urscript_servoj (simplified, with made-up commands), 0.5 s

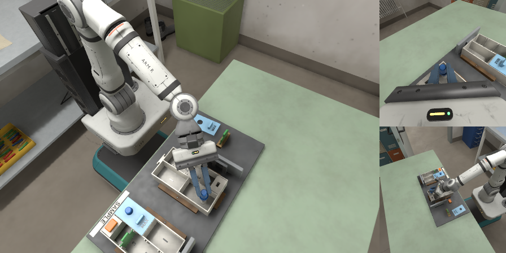R joints 4 1 121 -70 28 -91, 577 -140 102, 63 -50 -60, -62 -79 0, 16. Torso joints 248. Camera 691 -312 722, -36 42 -83, 80 60 -4
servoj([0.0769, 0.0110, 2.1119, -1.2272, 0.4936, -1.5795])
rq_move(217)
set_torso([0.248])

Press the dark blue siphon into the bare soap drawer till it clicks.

servoj([0.0773, 0.0422, 2.1494, -1.3332, 0.4752, -1.4576])
rq_move(254)
